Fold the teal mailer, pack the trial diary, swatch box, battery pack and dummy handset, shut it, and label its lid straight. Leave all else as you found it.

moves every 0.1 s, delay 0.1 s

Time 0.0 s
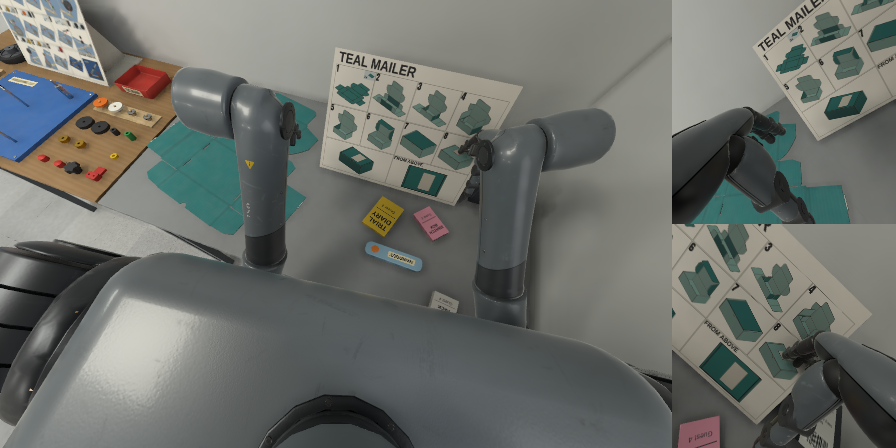C566 R574606335500600501521499598096t517487622i529606624m506607625r482607621e573618245 L470599340500600500478500402096t517513622i529394623m506393625r482393621e458620265 E512566

hold
R500497500 L500497500
R500491500e500491500 L500491500e500491500
R500483500e500482499 L500483500e500482499
R500476500e500477501 L500476500e500477501
R500473499e501477504 L500473499e501477505
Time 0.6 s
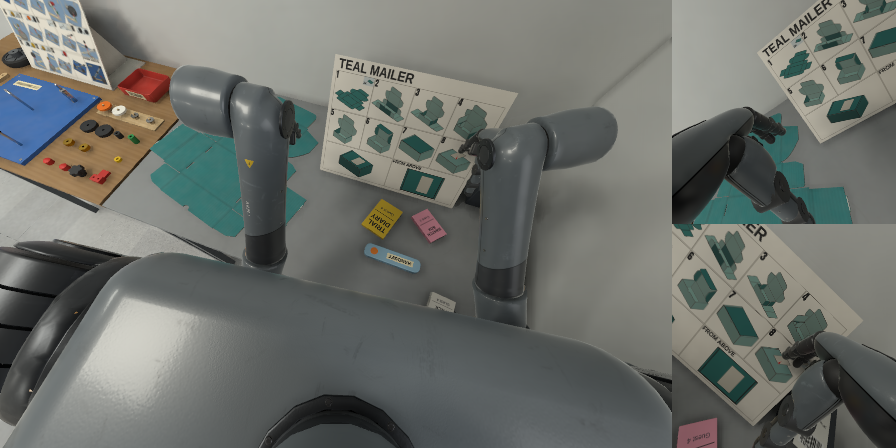C566 R574606335500600501521499598096t517487622i529606624m506607625r482607621e573619245 L470598340500600500478500402096t517513622i529394623m506393625r482393621e458622265 E512566

R500475500e500478503 L500476500e501478503
R500478500e500479501 L500479500e500479500
R500480500e500479499 L500480500e500479499
R500482500e500479497 L500481500e499479497
R500488500e499483495 L500488500e498483493
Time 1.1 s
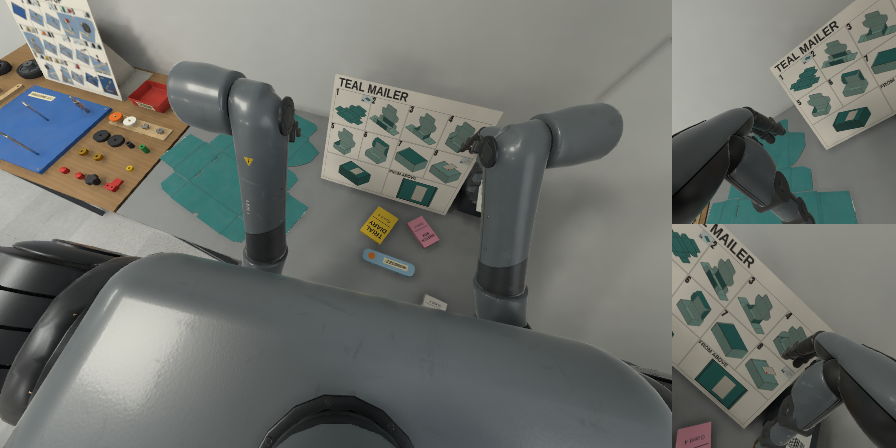C566 R574605335500600501521499598096t517487622i529606624m506607625r482607621e573619246 L470597340500600500478500402096t517513622i529394623m506393625r482393621e458621267 E512566

hold
hold
L500500500
hold
hold
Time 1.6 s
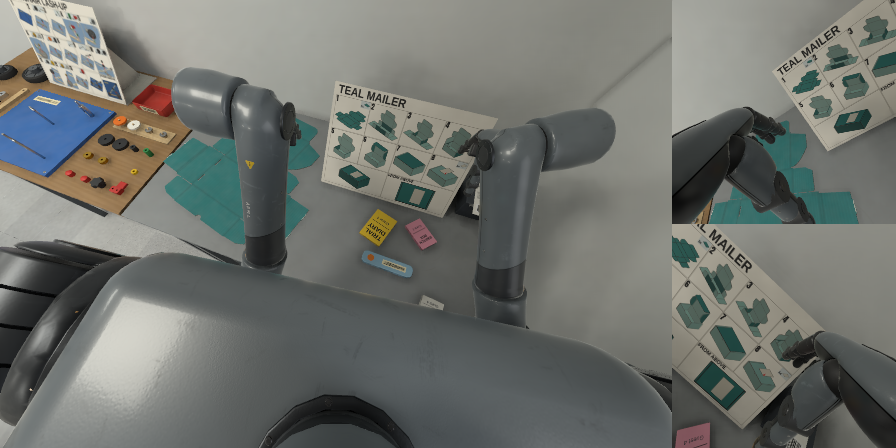C566 R574606335500600501521499598096t517487622i529606623m506607625r482607621e573618245 L470599340500600500478500402096t517513622i529394623m506393625r482393621e458620265 E512566

B498500500
B490500500
B478500500
B465500500
B454500500
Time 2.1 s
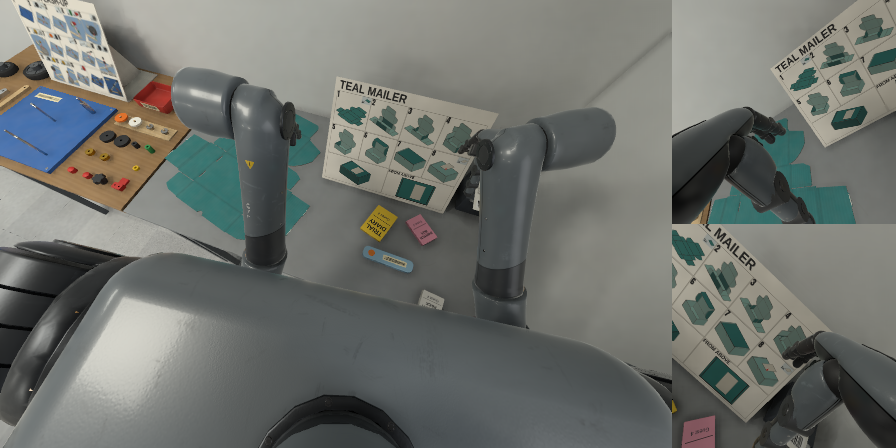C566 R574607335499600500521500598096t517487622i529606623m506607625r482607621e573618245 L470599340500600500478500402096t517513622i529394623m506393625r482393621e458620265 E512566

B446500500
B439500500
B436500500
B437500500
B440500500
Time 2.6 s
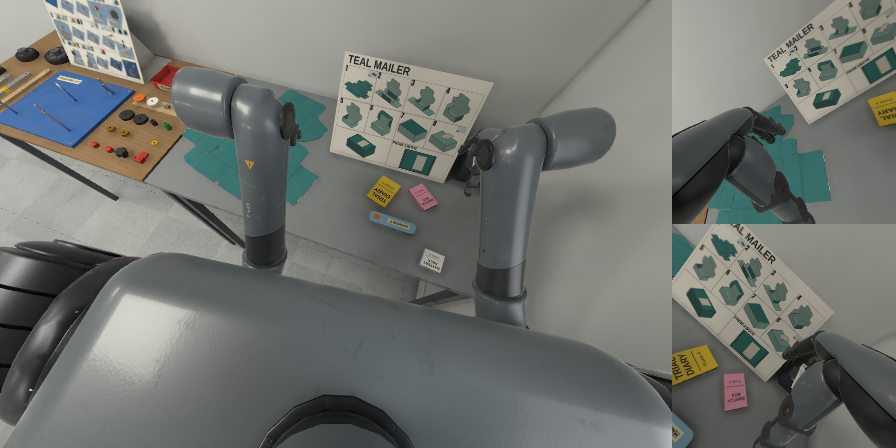C566 R574606335500600501521499598096t517487622i529606623m506607625r482607621e574618248 L470599340500600500478500402096t517513622i529394623m506393625r482393621e458620268 E512566

B446500500
B455500500
B465500500
B477500500
B491500501
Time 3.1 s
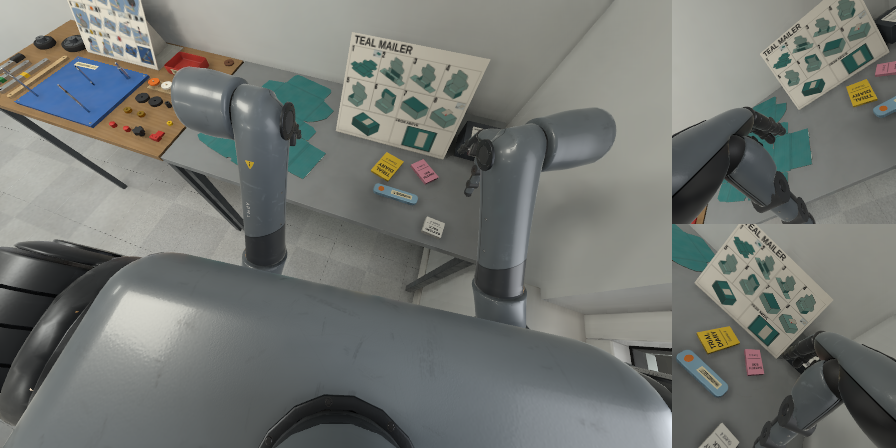C566 R574606336500600501521499598096t517487622i529606623m506607625r482607621e573618247 L470598341501600501478501402096t517513622i529394623m506393625r482393621e458620267 E512566

B499500504
B501500510
B500500519
R499499498 B500500527
B500500534
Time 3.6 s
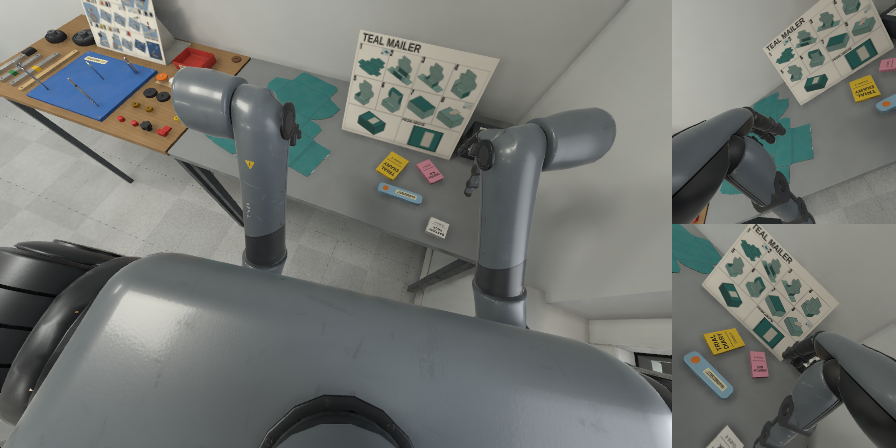C566 R574606335499600501521499598096t517487622i529606623m506607625r482607621e573618244 L470599340500600500478500402096t517513622i529394623m506393625r482393621e458620265 E512566

R498499500 L498500500 B500500540
L499500501 B500500547
B500500553
R499500500 B500500558
L499500499 B500500563
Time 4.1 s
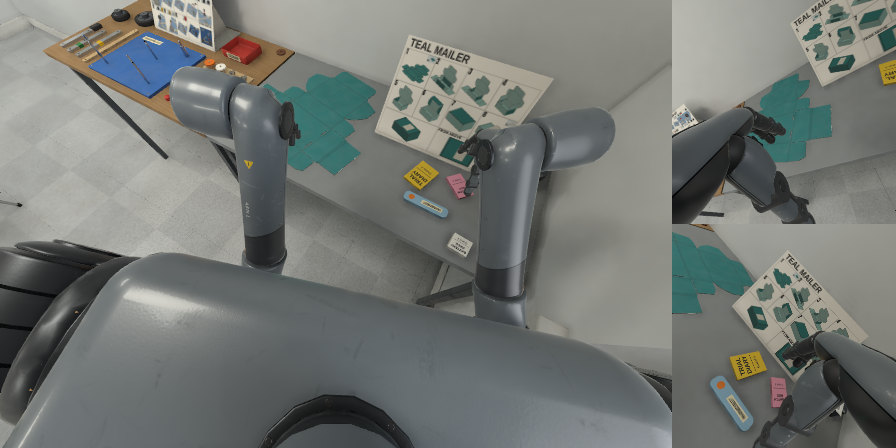C566 R574606335499600501521499598096t517487622i529606623m506607625r482607621e573618243 L470599340500600500478500402096t517513622i529394623m506393625r482393621e458620266 E512566

B500500569
B500500573
B500500576
B500500579
B500500582
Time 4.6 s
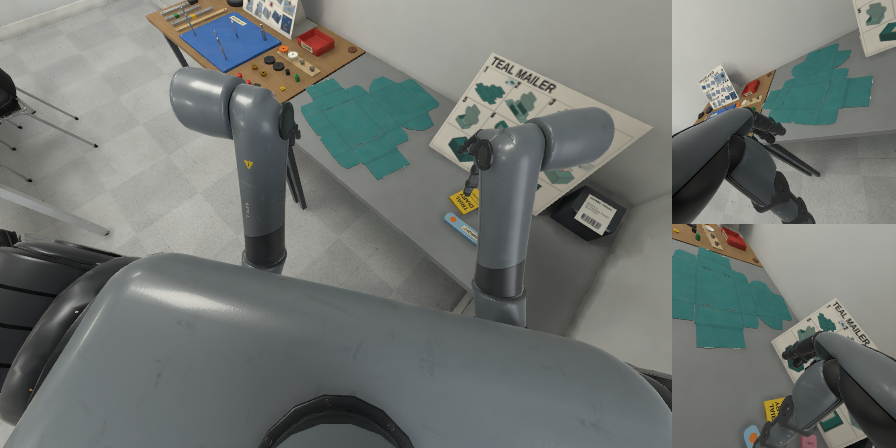C566 R574606335500600501521499598096t517487622i529606623m506607625r482607621e573618243 L470599340500600500478500402096t517513622i529394623m506393625r482393621e459620266 E512566

B500500584
R499500500 B500500584
B500500584
B500500584
B500500585
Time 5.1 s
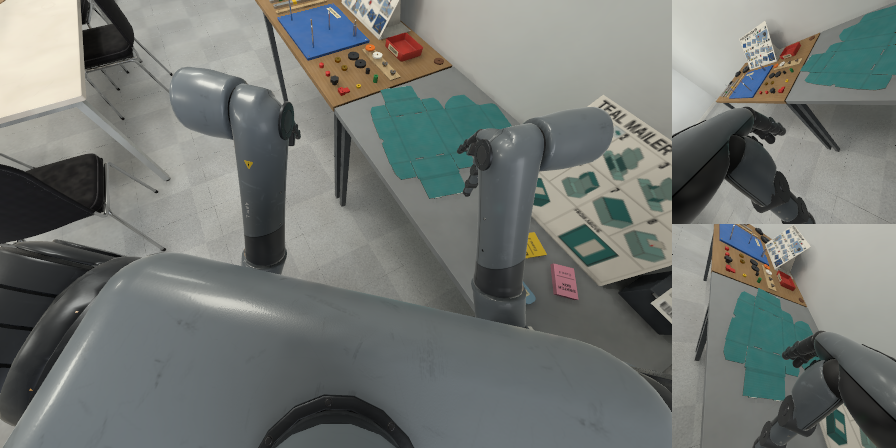C566 R574606335500600501521499598096t517487622i529606623m506607625r482607621e573618243 L470599340500600500478500402096t517513622i529394623m506393625r482393621e459620266 E512566

B500500583
B500500579
B500500577
B500500573
B500500569
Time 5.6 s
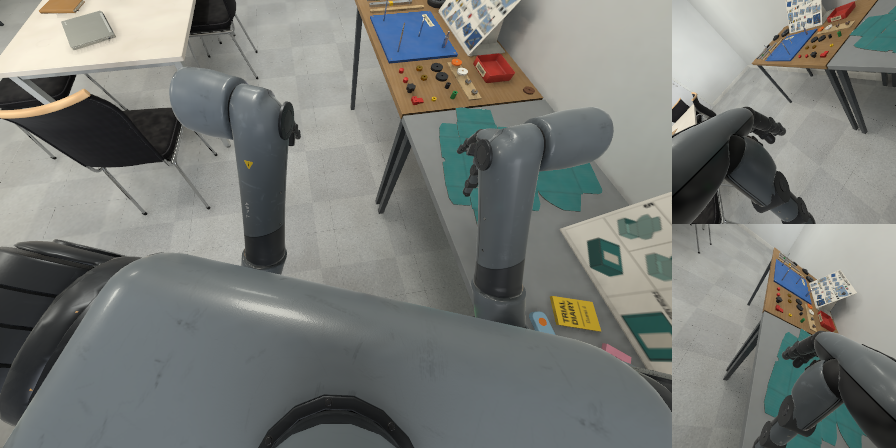C566 R574606335500600501521499598096t517487622i529606623m506607625r482607621e573618243 L470599340501600500478500402096t517513622i529394623m506393625r482393621e459620266 E512566

B500500563
B500500558
R501500500 B500500552
B500500546
R501499499 B500500540
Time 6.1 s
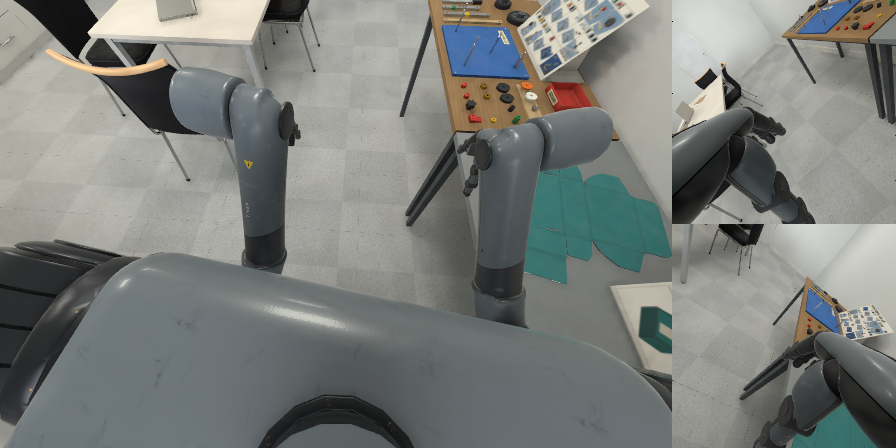C566 R574606336500600501521499598096t517487622i529606623m506607625r482607621e573618244 L470599340501600500478500402096t517513622i529394623m506393625r482393621e458620265 E512566

B500500533
R501500499 B500500525
L501500500 B500500517
L502500500 B500500510
B501500504
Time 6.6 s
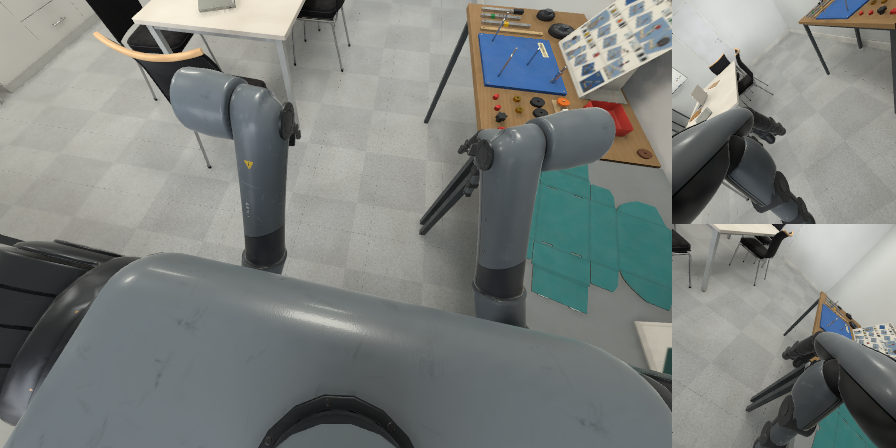C566 R574606335500600501521499598096t517487622i529606623m506607625r482607621e573618245 L470599340501600500478500402096t517513622i529394623m506393625r482393621e458620265 E512566

B505500501
B513500500
B523500500
B531500500
B538500500
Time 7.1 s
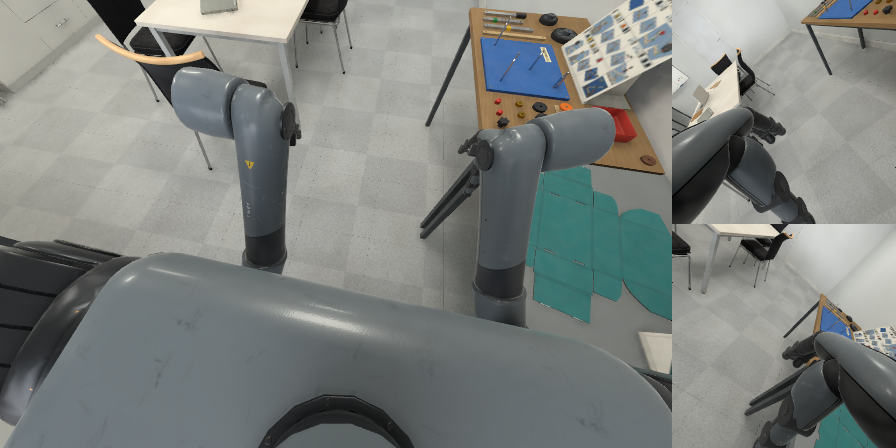C566 R574606336500600501521499598096t517487622i529606623m506607625r482607621e573618244 L470598341501600501478501402096t517513622i529394623m506393625r482393621e457620264 E512566

R501501502 B545500500
B552500500
L500500501 B558500501
B563500501
B566500502
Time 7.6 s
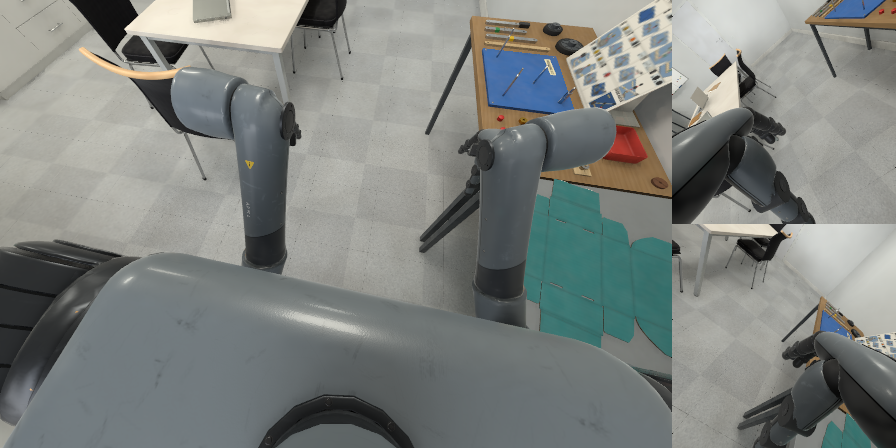C566 R574606335500600501521499598096t517487622i529606623m506607625r482607621e572618242 L470598341501600500478501402096t517513622i529394623m506393625r482393621e457620262 E512566

B569500502
B571500502
B571500501
B570500501
B569500501
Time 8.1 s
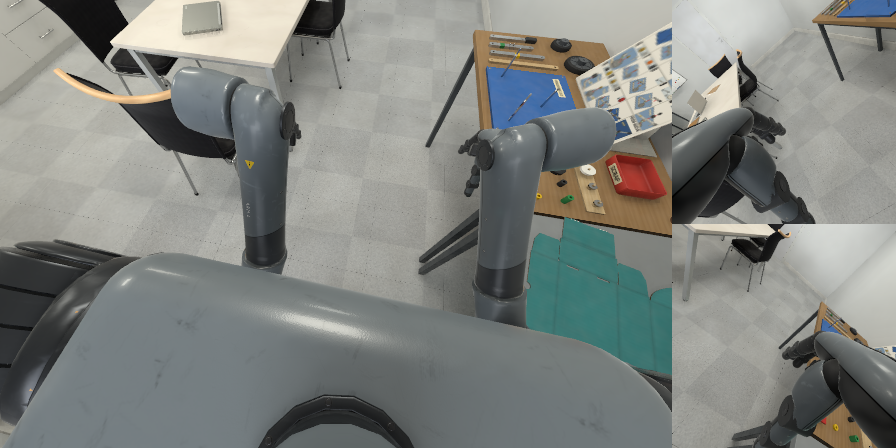C566 R574606335500600501521499598096t517487622i529606623m506607625r482607621e572618241 L470599340500600500478500402096t517513622i529394623m506393625r482393621e457620261 E512566

B567500501
B562500501
B558500501
B552500501
B546500501
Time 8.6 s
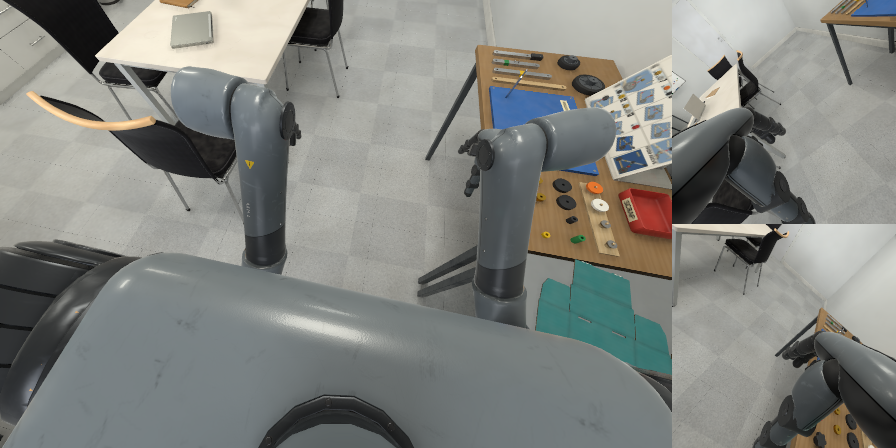C566 R574606335500600501521500598096t517487622i529606623m506607625r482607621e572618242 L470599340500600500478500402096t517513622i529394623m506393625r482393621e457620262 E512566

B539500501
B531500501
B523500500
B516500500
hold
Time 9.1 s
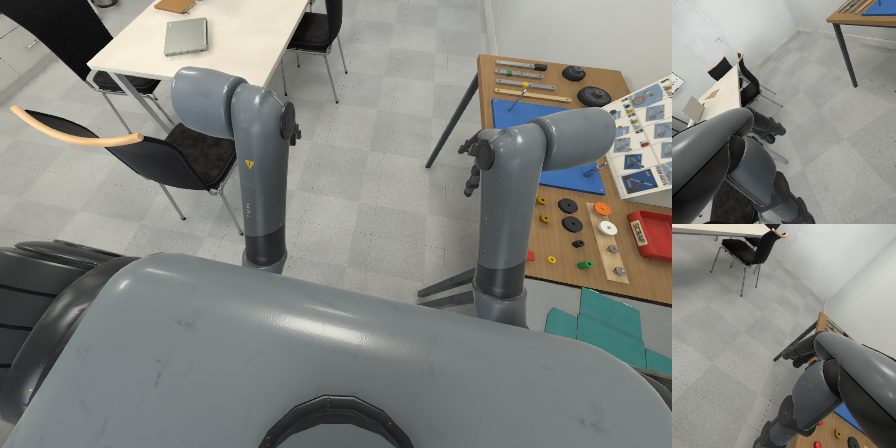C566 R574606335500600501521500598096t517487622i529606623m506607625r482607621e572618244 L470599340500600500478500402096t517513622i529394623m506393625r482393621e457620264 E512566

B501500497
B499500491
B500500483
B500500475
R501501501 B500500468
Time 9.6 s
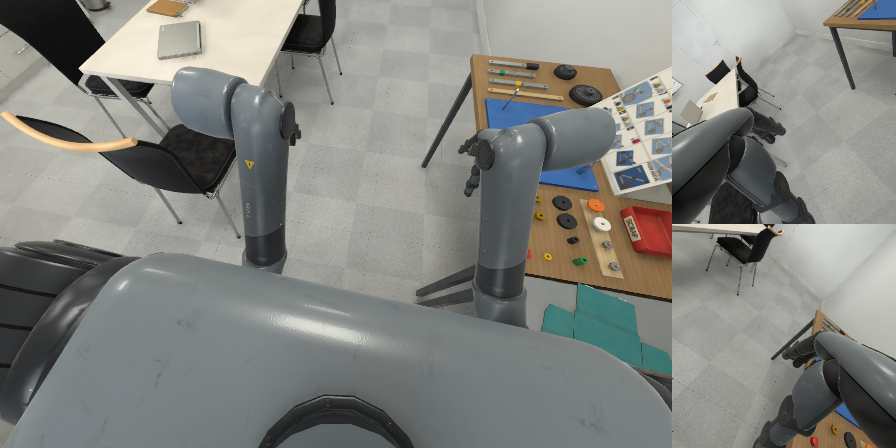C566 R574606335500600501521499598096t517487622i529606623m506607625r482607621e573618246 L470598340501600500478500402096t517513622i529394623m506393625r482393621e458620265 E512566

B500500463
R501499498 L501499499 B500500457
B500500452
B500500445
B500500440
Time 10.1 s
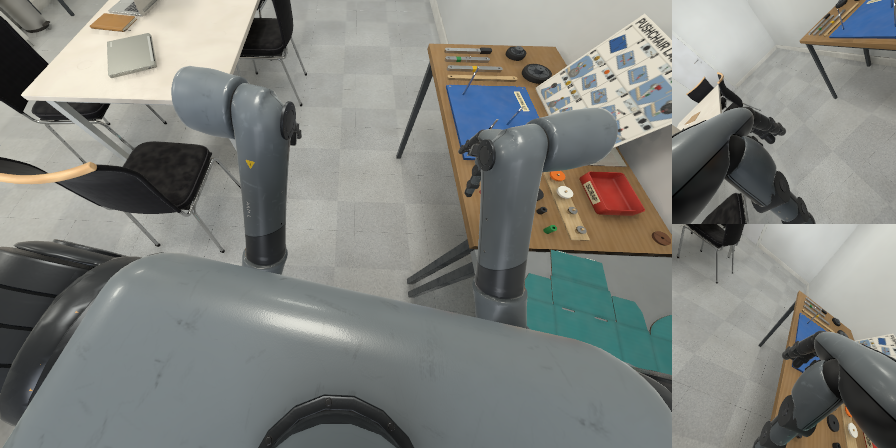C566 R574606335500600501521499598096t517487622i529606623m506607625r482607621e573618247 L471598340501600500478500402096t517513622i529394623m506393625r482393621e457620265 E512566

L501500500 B500500435
R501500499 B500500431
B500500427
B500500423
B500500421
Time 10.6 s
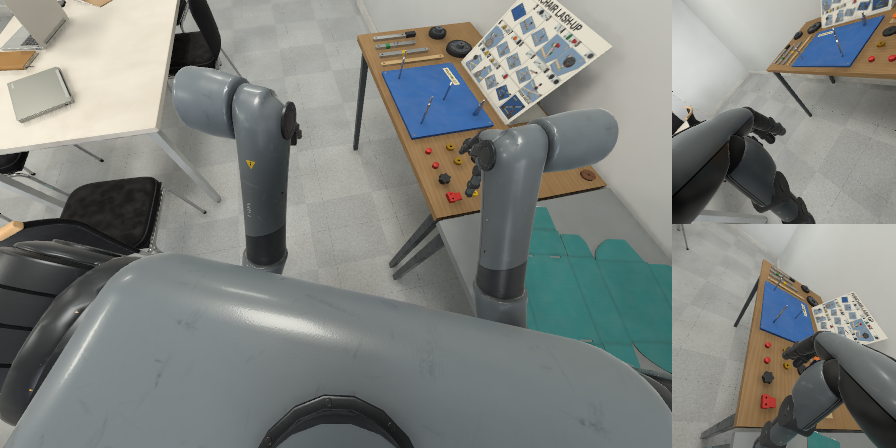C566 R575606335500600501521499598096t517487622i529606623m506607625r482607621e572618247 L471599340500600500478500402096t517513622i529394623m506393625r482393621e457620264 E512566

B500500418
L500500500 B500500416
B500500415
B500500414
B500500413
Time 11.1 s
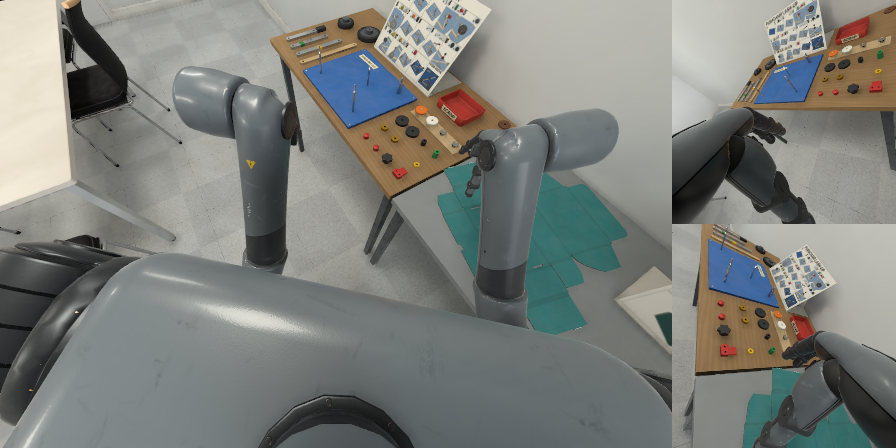C566 R575606335500600501521499598096t517487622i529606623m506607625r482607621e572618247 L471599340500600500478500402096t517513622i529394623m506393625r482393621e456620264 E512566

B500500414
B500500415
B500500418
B500500420
B500500422
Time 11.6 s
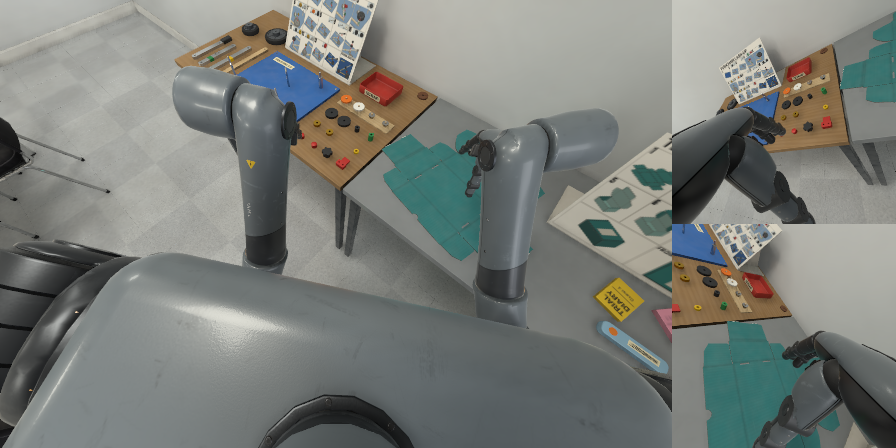C566 R574606335499600501521499598096t517487622i529606623m506607625r482607621e572618247 L471599340500600500478500402096t517513622i529394623m506393625r482393621e456620264 E512566

B500500424
B500500429
B500500434
B500500439
R499500500 B500500444
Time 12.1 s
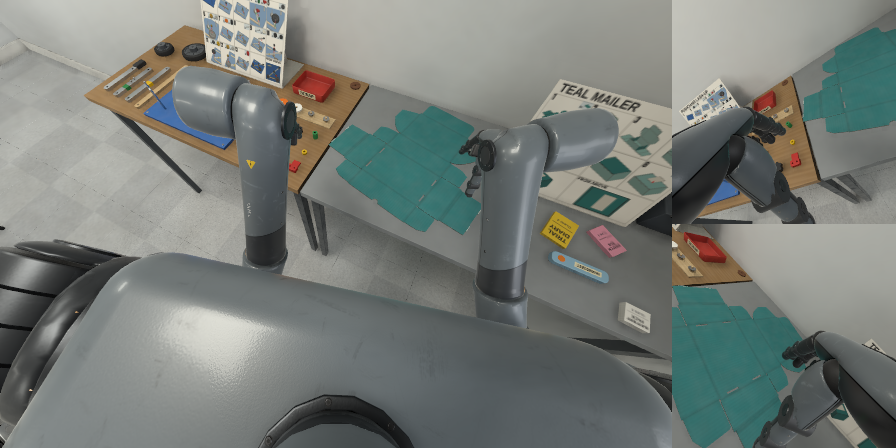C566 R574606335499600501521499598096t517487622i529606623m506607625r482607621e572618246 L471599340500600500478500402096t517513622i529394623m506393625r482393621e457620264 E512566

B500500450
B500500456
B500500462
L499500500 B500500468
B500500475
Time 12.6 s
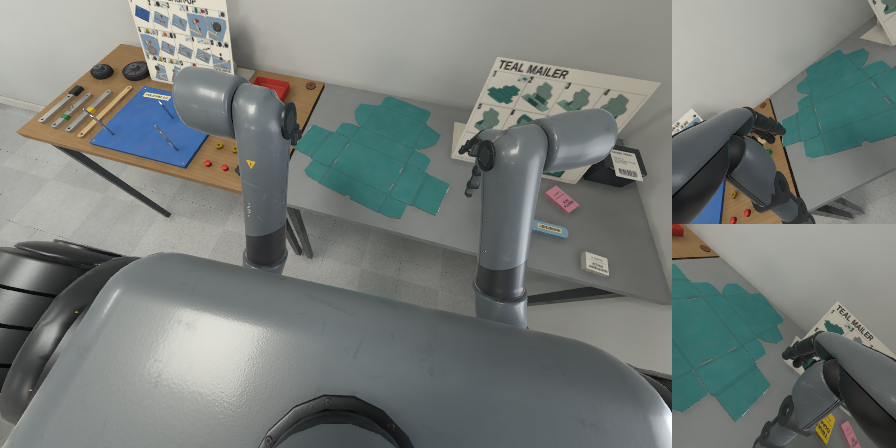C566 R574606335500600501521499598096t517487622i529606623m506607625r482607621e572618246 L471599340500600500478500402096t517513622i529394623m506393625r482393621e457620265 E512566

R499500501 B500500482
R498500501 L498500500 B500500489
hold
hold
hold
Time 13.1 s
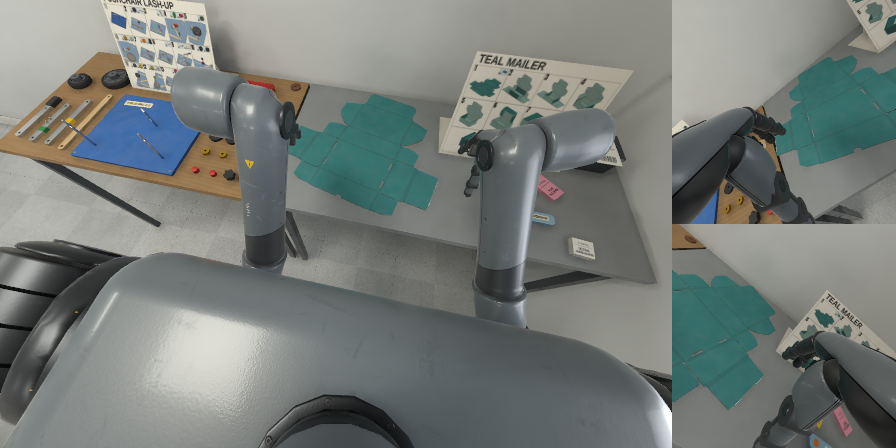C566 R574606335500600501521499598096t517487622i529606623m506607625r482607621e573618245 L470599340500600500478500402096t517513622i529394623m506393625r482393621e458620265 E512566

Lt500501500i500498500 B500500500
Lt500507497i501492496m500495498r500498499
Lt500515492i502486492m500487492r499492495
Lt500519488i502481487m500484489r498485491
Lt500516489i502481485m500485489r498484489
Lt500510492m500491493r498485488
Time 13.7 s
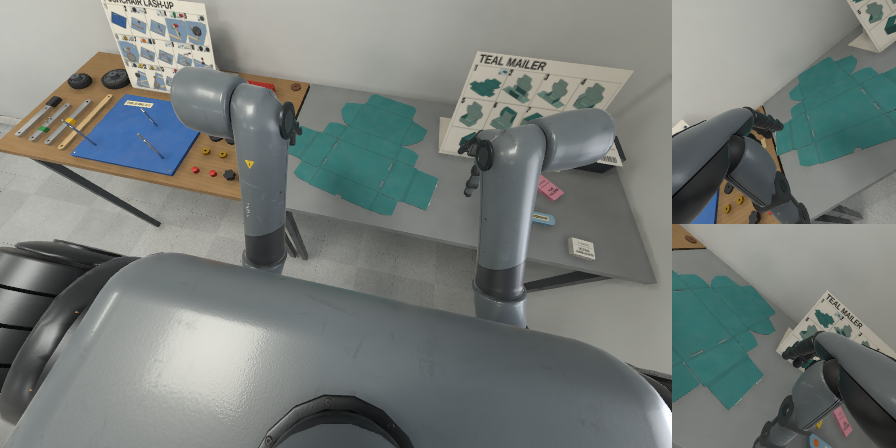C566 R574606335500600501521499598096t517487622i529606623m506607625r482607621e573618245 L470599340500600500478500402096t517527615i530382618m506382618r481385616e458620265 E512566

Lm500492494r499491492
Lm500495496r499495495
Lt500501499
Rt500499500i500502500
Rt500493497i501508496m500505498r500502499
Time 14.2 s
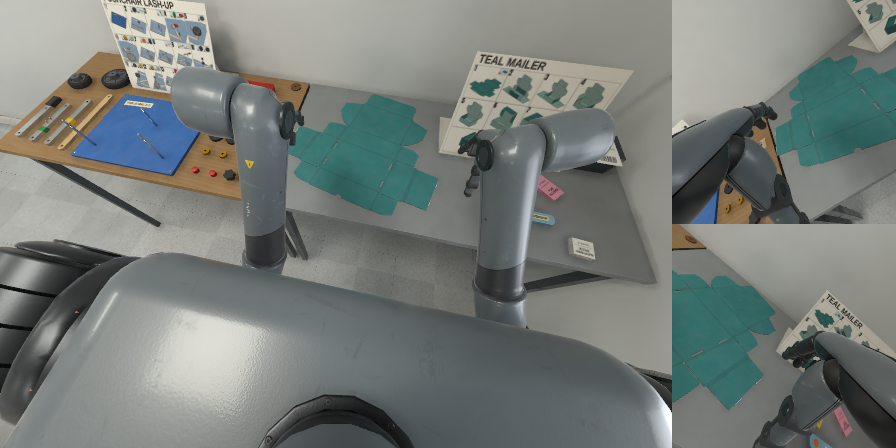C566 R574606335500600501521499598096t517487622i529606623m506607625r482607621e573618245 L470599340500600500478500402096t517537607i532370606m506369608r480370604e458620265 E512566

Rt500485492i502515491m500513492r499509495
Rt500481488i502520486m500518488r499513492
Rt500483488i502519485m500517487r498520486
Rt500490491m500512490r498514489
Rr499509492
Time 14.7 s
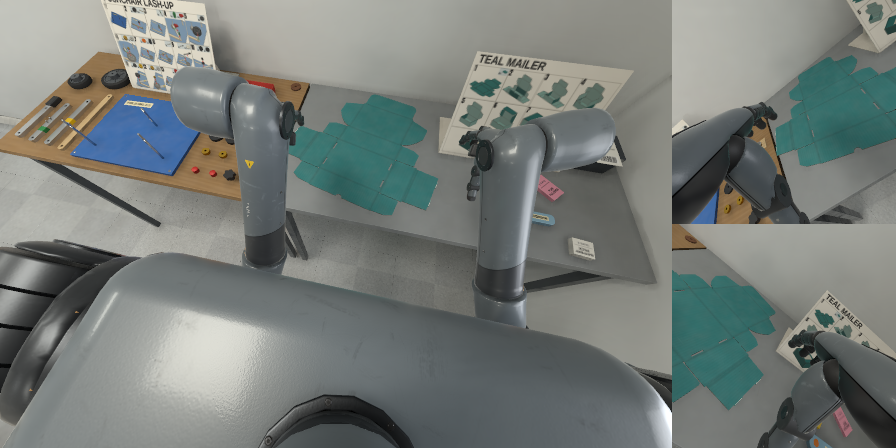C566 R574606335500600501521499598096t517466609i531627609m506627611r480625610e573618245 L470599340500600500478500402096t517537607i532370606m506369608r480370604e458620265 E512566

Rr500504496
hold
Rt500499499 B503500499
B511500496
B517500494
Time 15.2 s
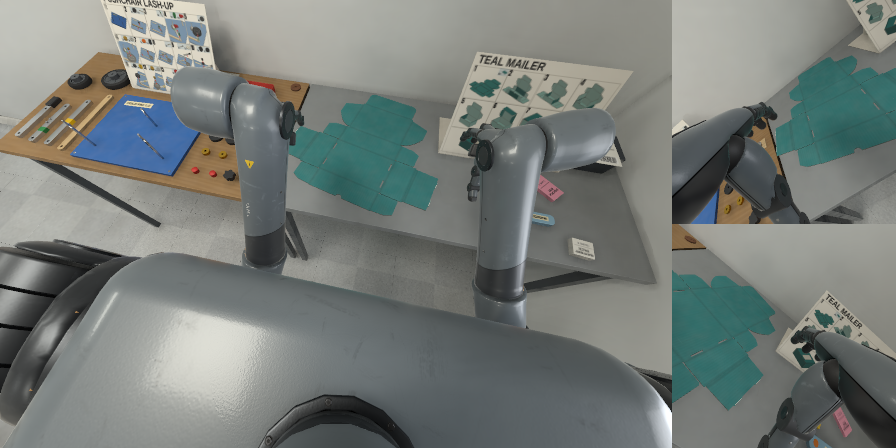C566 R574606335500600501521499598096t517464607i532630606m506631607r479631604e573618245 L470598341501600500478501402096t517537607i532370606m506369608r480370604e458620265 E512566

B515500495
hold
hold
hold
hold
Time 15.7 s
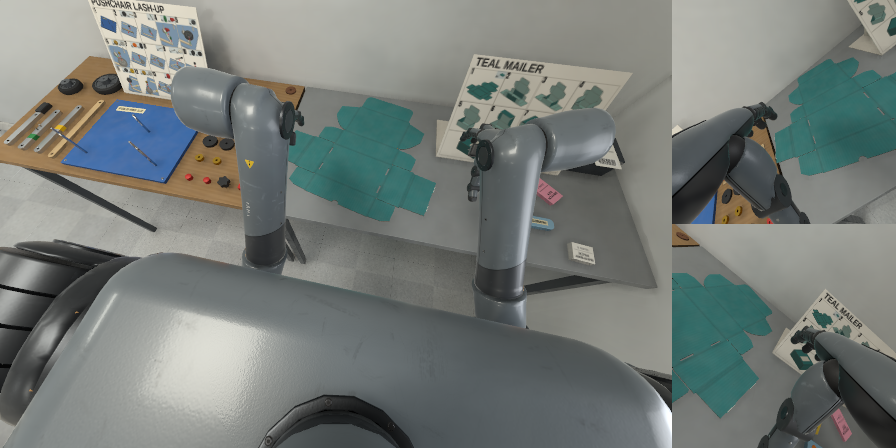C566 R574606335500600501521499598096t517464607i532630606m506631607r479631604e573618245 L470599340500600500478500402096t517537607i532370606m506369608r480370604e458620265 E512566

hold
hold
hold
hold
hold
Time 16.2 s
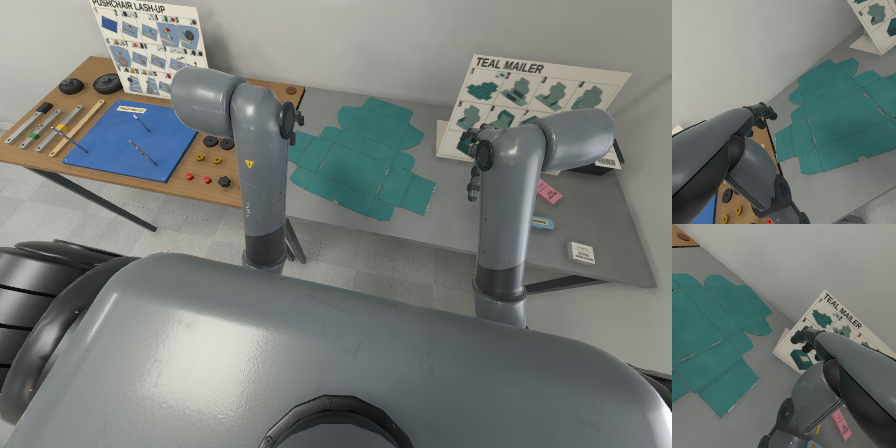C566 R574607335500600501521499598096t517464607i532630606m506631607r479631604e573618244 L470599340500600500478500402096t517537607i532370606m506369608r480370604e457620265 E512566

hold
R499511509499502500500t500505504i499493505m500495505r501494505 L500513520499502500500t500495503i499506505m500506505r501505505e482502508
R498522516498504501500t500509508i499488510m500489509r501489509 L499526539498503501500t500492508i499512510m500512510r501511509e463502518
R496526520497504501500t500512509i499488510m500488510r501488510 L496531548498504501500t500488509i499512510m500513510r501511509e455499523
R496526520498504500500t500512507i499488508m500488509r501488509 L496531547498504500500t500487508i499513509m500513509r501512509e455495524
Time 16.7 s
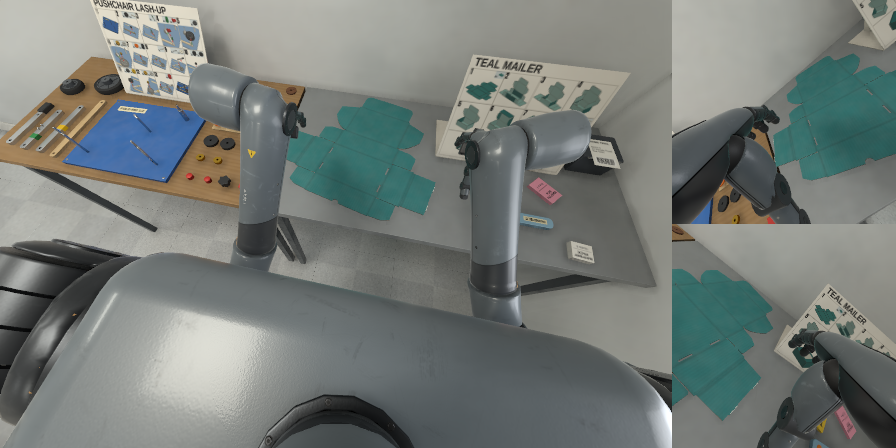C566 R573612339499600499525502597096t517470612i531622613m506624614r480623611e572618246 L470605351499600498475498403096t517531613i531378614m506377615r480377610e450621269 E512566

R497526518498504500500t500510505i499487508m500488508r501488508 L497530546498504500500t500489505i498514508m500513507r501511508e458491525
R498525517498504501500i499493504m500489506r501489506 L498529545499504500500i499507504m500506503r501511507e474490523
R498525517498504501500i499494503m500494503r501494503 L498529546499504500500i499506503m500505503r501506503e490490522
R498526518498504501500t500502501i500496502m500496502r500497501 L498530546499504500500t500498501m500503502r500504502
R497525519498505500500t500504502r500499501e503497508 L498530547499504501500t500496502
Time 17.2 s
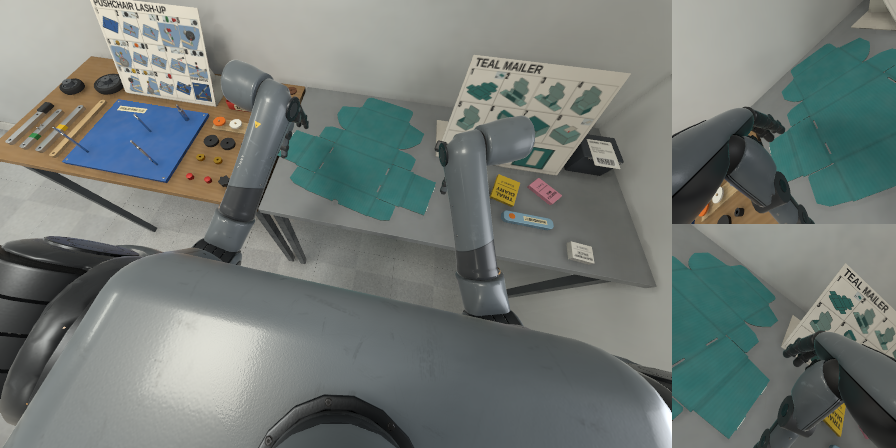C566 R572626349497600494532507595096t517483619i529608622m506608624r482608620e570618249 L469622375498600493467493406096t517517620i529392623m506391623r482392620e434617283 E512566

R497525518498505500500t500501500i500496502m500497501e509496508 L498530546499504501500t500499500i500503501m500503501
R498525518499504501500t500511503i499491503m500495501e506496509 L498530545499504500500t500489502i499508503m500505501
R498526517499504501500t500502501i500501500m500501499 L498530546499504500500t500498501i500499500m500500499
R498525518498504501500t500507503i500498501m500499500 L498529546499504501500t500499501i500497499m500498499
R497525518498504501500t500498500i500504499m500503500 L498529545499503501500t500503500m500497500
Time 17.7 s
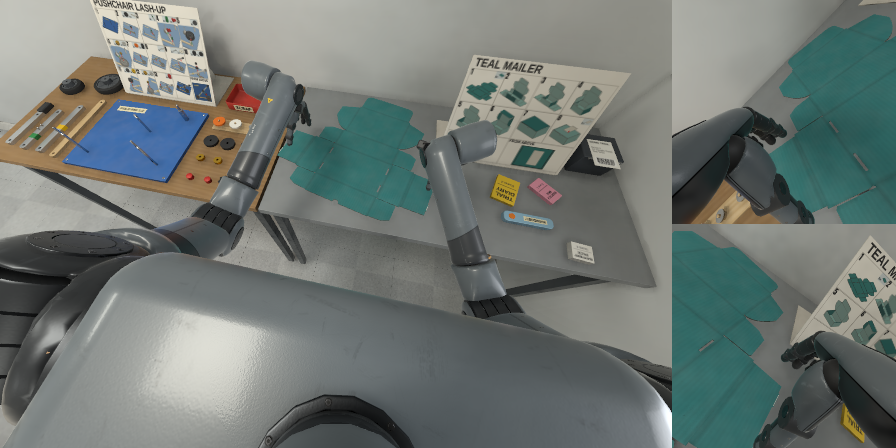C566 R570640359495599490540511591096t517489622i529603625m506605625r482607621e571616255 L469638399496599489460488409096t517511622i529396624m506395624r482393621e436608299 E512566

R497527516499504500500i500503499m500502500e501495512 L498531542500503501500
R498528513499503500500t500497499e507495509 L499531535500503500500
R500527507499502500500e506497505 L499529521501502500500
R500524503 L500525509
R500524500 L500524503
